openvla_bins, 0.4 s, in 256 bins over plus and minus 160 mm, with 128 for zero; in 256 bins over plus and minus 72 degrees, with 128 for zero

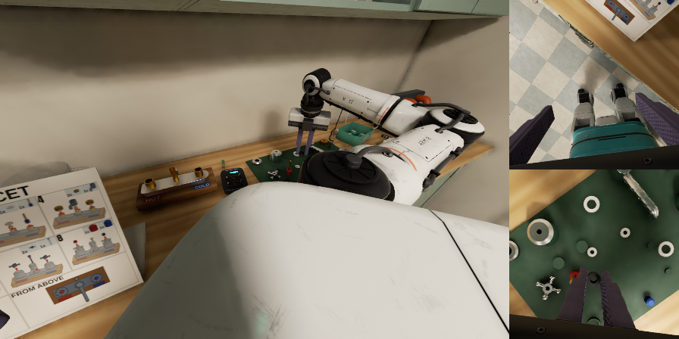R 190 -76 676, 5 67 74, 95 20 -25, 21. L -231 154 77, 0 77 64, 32 -60 73, 128. Base. Head -71 39. Camera 493, 0 -77 -63

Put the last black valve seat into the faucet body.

44 130 117 129 125 125 0 128 128 128 128 128 128 255 128 128 128 128 128
